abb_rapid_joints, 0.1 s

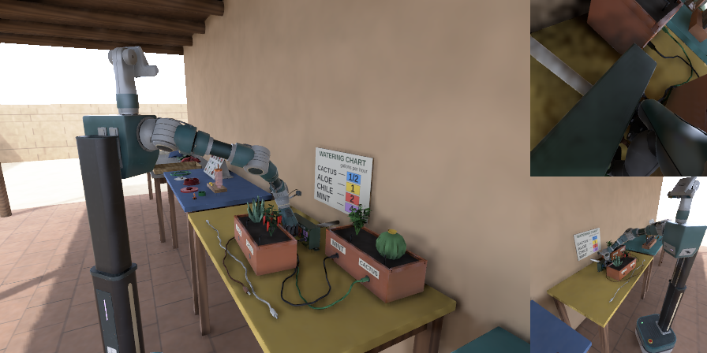R joints 61 55 -98 57 -106 69 -38, 489 -499 27, 19 17 -97, -62 -74 -25, 13, tips 17 27 106, 17 66 108, 6 44 74, -10 40 64, -22 40 57. Torso joints 891. Base. Camera -773 -872 626, 91 36 -23, 37 -93 -1
MoveAbsJ [60.5,54.5,-98.5,56.6,-105.6,68.6,-37.6], vmax, fine, tool0;
g_MoveTo 12.6;
Set_thumb [17.1,27.5,106.5];
Set_index [17.3,66.2,107.8];
Set_middle [6.3,43.8,73.6];
Set_ring [-10.2,40.2,63.8];
Set_little [-21.8,39.6,57.4];
Set_torso [891.1];
Set_base [0.0,0.0,0.0];

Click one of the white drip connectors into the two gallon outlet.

MoveAbsJ [61.2,55.3,-98.5,58.1,-105.8,69.3,-37.1], vmax, fine, tool0;
g_MoveTo 15.3;
Set_thumb [17.1,24.5,106.5];
Set_index [17.3,69.2,107.8];
Set_middle [6.3,43.9,73.9];
Set_ring [-10.2,40.2,65.8];
Set_little [-21.8,39.6,59.4];
Set_base [0.1,0.0,0.0];
